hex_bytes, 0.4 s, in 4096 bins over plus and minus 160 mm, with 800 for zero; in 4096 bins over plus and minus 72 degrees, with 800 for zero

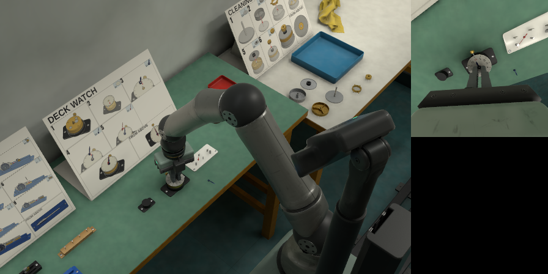R -96 1311 1008, 0 100 0, 89 0 46, 7. Camera 2218, 0 74 67, 100 0 0

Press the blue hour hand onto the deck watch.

7FF7FE856800800800FF4
